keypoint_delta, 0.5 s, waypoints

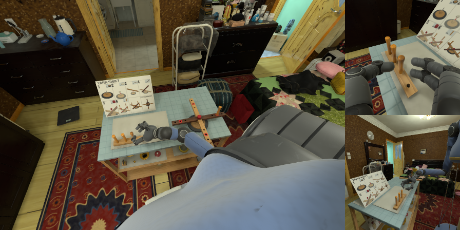R -248 810 465, -82 50 29, 33 1 94, 36, tips 0 -30 159, 15 28 160, -15 28 160. Base. Head -34 52. Camera 941, 0 79 61, 100 0 0

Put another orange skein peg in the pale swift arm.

R492532503500499499499498499t500500500i500500500m500501500 B500500500
